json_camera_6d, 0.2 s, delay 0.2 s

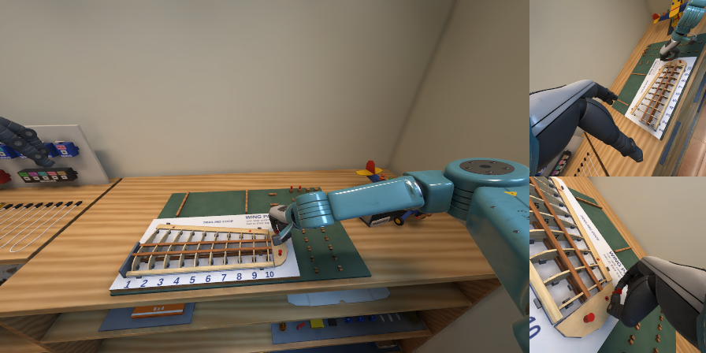R 41 180 548, -2 83 56, -41 -52 75, 0, tips 18 35 106, 19 55 107, 6 44 63. L -368 2 229, 0 85 52, -37 49 -79, 96, tips 15 12 123, 21 -106 124, 4 -106 125. Base. Head -19 32. Camera 489, 0 -85 -52
{"right": {"position": [0.041, 0.180, 0.548], "rotation": [-0.912, 0.213, -0.349, -0.409, -0.522, 0.749], "gripper": 0.000, "thumb": [0.018, 0.035, 0.106], "index": [0.019, 0.055, 0.107], "middle": [0.006, 0.044, 0.063]}, "left": {"position": [-0.368, 0.002, 0.229], "rotation": [0.931, 0.192, -0.312, -0.366, 0.487, -0.793], "gripper": 0.096, "thumb": [0.015, 0.012, 0.123], "index": [0.021, -0.106, 0.124], "middle": [0.004, -0.106, 0.125]}, "base": [0.000, 0.000, 0.000], "head": [-0.328, 0.551]}

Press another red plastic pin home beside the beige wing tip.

{"right": {"position": [0.042, 0.190, 0.553], "rotation": [-0.916, 0.209, -0.343, -0.401, -0.524, 0.752], "gripper": 0.000, "thumb": [0.018, 0.039, 0.104], "index": [0.019, 0.051, 0.105], "middle": [0.006, 0.044, 0.064]}, "left": {"position": [-0.368, 0.002, 0.229], "rotation": [0.931, 0.192, -0.312, -0.366, 0.487, -0.793], "gripper": 0.096, "thumb": [0.015, 0.012, 0.123], "index": [0.021, -0.106, 0.124], "middle": [0.004, -0.106, 0.125]}, "base": [0.000, 0.000, 0.000], "head": [-0.326, 0.551]}
